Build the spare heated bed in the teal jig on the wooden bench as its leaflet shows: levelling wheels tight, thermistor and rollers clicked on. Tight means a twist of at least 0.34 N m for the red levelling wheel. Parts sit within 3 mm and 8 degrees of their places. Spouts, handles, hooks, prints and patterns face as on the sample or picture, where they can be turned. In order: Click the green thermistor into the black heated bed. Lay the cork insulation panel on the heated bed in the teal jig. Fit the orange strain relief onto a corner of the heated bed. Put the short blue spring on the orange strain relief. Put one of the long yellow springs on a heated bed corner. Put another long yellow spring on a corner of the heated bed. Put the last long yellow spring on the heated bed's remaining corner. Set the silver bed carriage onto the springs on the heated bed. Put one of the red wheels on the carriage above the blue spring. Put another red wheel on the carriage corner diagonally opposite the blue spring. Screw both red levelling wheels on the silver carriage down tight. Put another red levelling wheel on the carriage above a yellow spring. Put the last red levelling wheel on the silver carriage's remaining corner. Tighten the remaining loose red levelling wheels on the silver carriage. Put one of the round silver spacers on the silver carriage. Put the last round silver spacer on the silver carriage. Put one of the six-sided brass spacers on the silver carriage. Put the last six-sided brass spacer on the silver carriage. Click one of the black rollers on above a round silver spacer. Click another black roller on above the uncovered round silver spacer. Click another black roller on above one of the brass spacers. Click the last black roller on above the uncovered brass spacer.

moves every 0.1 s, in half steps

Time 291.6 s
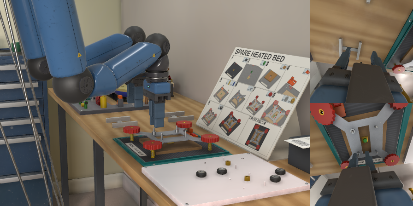C512 R503586588500600501538501408024e452545528 L482584652500600500538500407064e412545620

R564498431500496500500
R570502425499496498500
R573502422499496498500
R575500421497496499500
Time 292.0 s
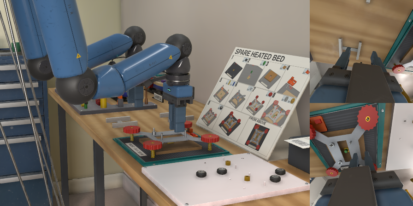C512 R518586572499600501541501409021e455545525 L482584652500600500538500407064e412545620

R575500421497496499500
R575500421499496498500
R573500422500494500500
R570500425
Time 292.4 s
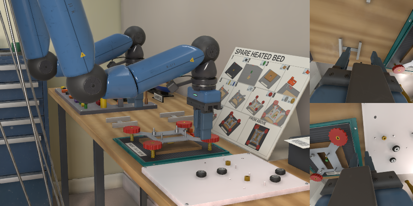C512 R534586554499600501544501410021e462543524 L482584652500600500538500407064e412545620

R563500434499496498500
R553500446
R537498463497498499500
R521498477
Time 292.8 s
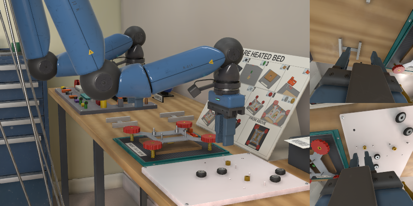C512 R546587542499600501546501411021e470541522 L482584652500600500538501407064e412545620

R512500487
hold
hold
hold
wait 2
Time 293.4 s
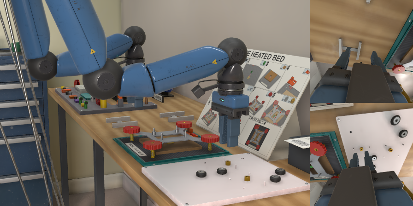C512 R547587540500600500546500411021e471541522 L482584652500600500538501407064e412545620

R498498501
hold
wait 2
R501508502
R500518500
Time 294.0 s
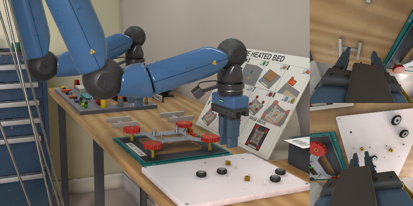C512 R547588541500600500546500411021e471541522 L482584652500600500538501407064e412545620

R500530500
R500540500
R500542500
R499536498
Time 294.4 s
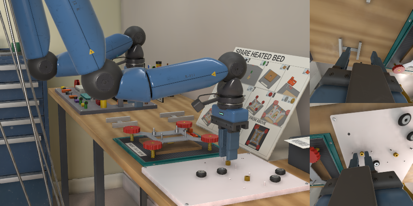C512 R547596541499600500546500411021e470541522 L482584652500600500538501407064e412545620

R499524498
R500514500
R500506500
hold
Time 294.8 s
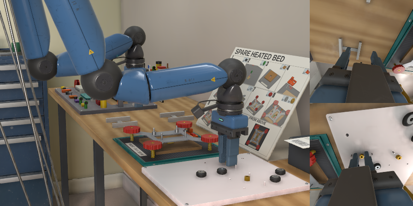C512 R547599540500600500546500411021e470541522 L482584652500600500538501407064e412545620

hold
R500500500499500498479
hold
hold
R500498500
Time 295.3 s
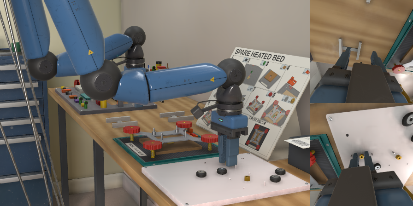C512 R547599540500600500546500411015e469541522 L482584652500600500538501407064e412545620

hold
hold
hold
hold
R500488500
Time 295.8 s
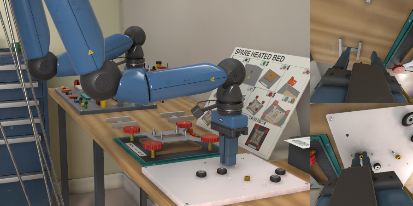C512 R547599540500600500546500411012e470541522 L482584652500600500538501407064e412545620

R500472500
R499452503
R495438508
R486446526
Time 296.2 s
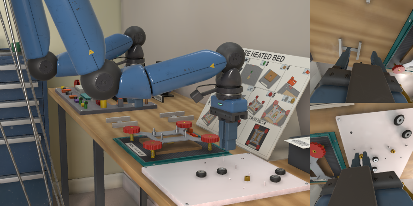C512 R547588542501600500546500411012e470541522 L482584652500600500538501407064e412545620

R474464546501502502500
R462482570501506502500
R453494586500506500500
R447500592500506500500
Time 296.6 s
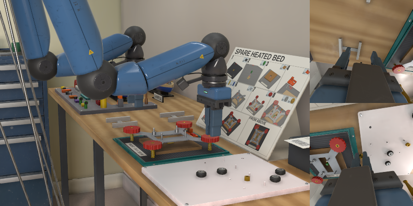C512 R538585558500600500543499410012e467542526 L482584652500600500538501407064e412545620

R447500592503506501500
R450500589503506501500
R454500583
R464500569501504502500
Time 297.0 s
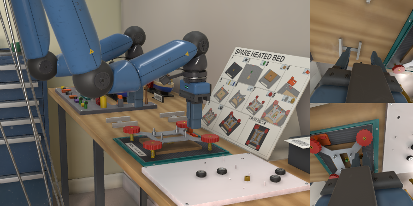C512 R527585577500600500540500408012e464542531 L482584652500600500538501407064e412545620

R471500554
R480500537500502500500
R489500521
R495500508
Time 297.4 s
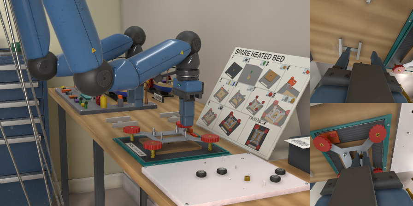C512 R523585585500600500538500408012e463541534 L482584652500600500538501407064e412545620

hold
hold
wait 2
R502498499
hold
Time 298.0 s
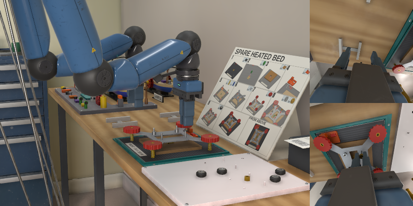C512 R523585585500600500538500408012e463541534 L482584652500600500538500407064e412545620

hold
hold
R497508499502502499500
R492516496
R494516496500502500500
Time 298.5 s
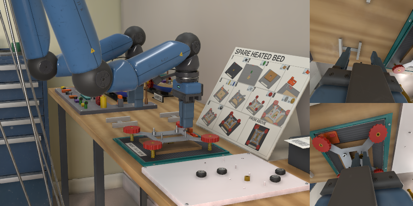C512 R523586584500600501537501407012e462542533 L482584652500600500538501407064e412545620

R497516499
R498520501
R498524501
R500522500
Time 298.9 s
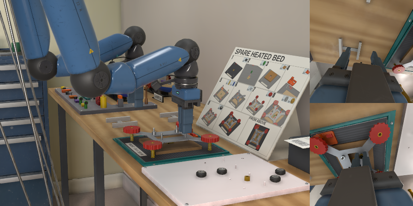C512 R522591584500600500537500407012e462542533 L482584652500600500538501407064e412545620

R499518498
hold
R500502500
hold
hold
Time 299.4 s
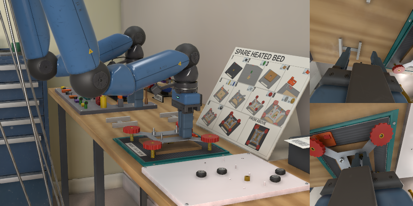C512 R522593584500600500537500407012e462542533 L482584652500600500538501407064e412545620

R500500500500500500513
hold
hold
hold
hold
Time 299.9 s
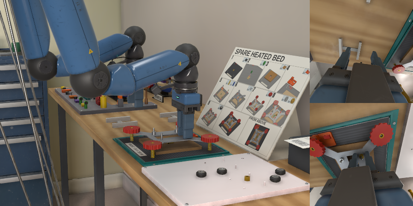C512 R523594584500600500537500407025e462542533 L482584652500600500538501407064e412545620

hold
R500496500
R500486500
R499476498
R505468490
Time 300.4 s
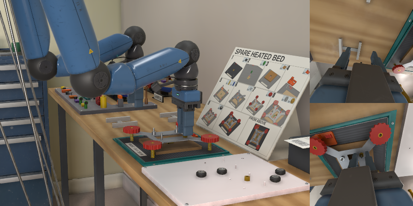C512 R523591584500600501537500407025e462542533 L482584652500600500538501407064e412545620

R510466475
R520478452
R531492429500502500500
R538498413
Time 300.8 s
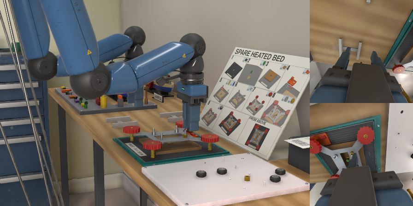C512 R527586574500600501536501407025e462543529 L482584652500600500538500407064e412545620

R540502406498502501500
R542502406
R544500405500502500500
R543500403499504498500
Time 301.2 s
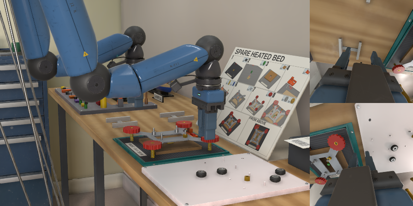C512 R536586553499600501535501406025e464543524 L482584652500600500538500407064e412545620

R543500403
R544500405498502501500
R542500406498502501500
R539500409
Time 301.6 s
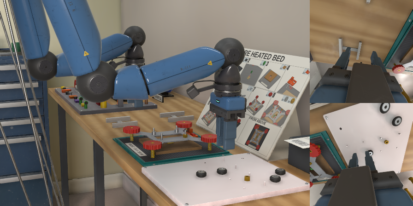C512 R546586531499600501533501406025e468542519 L482584652500600500538500407064e412545620

R537500416499502498500
R532500431
R525500446498502501500
R516500462498502501500
